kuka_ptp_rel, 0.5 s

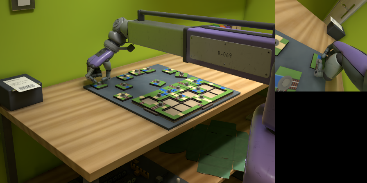R joints 39 83 302 37 -85 -95, 714 -389 22, 0 0 -100, 61 79 0, 6, tips 18 30 104, 18 66 105, 6 36 86, -9 32 78, -18 32 70. Torso joints 664. Camera 172 699 517, 30 -87 -40, -94 -35 4

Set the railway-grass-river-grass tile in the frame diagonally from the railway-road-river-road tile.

PTP_REL {A1 0.04, A2 -0.49, A3 0.3, A4 0.03, A5 0.36, A6 -0.33}
GRIP(0.2)
SET_thumb({thumb_x 0.0, thumb_y 2.7, thumb_z 0.1})
SET_index({index_x 1.4, index_y -6.7, index_z -1.5})
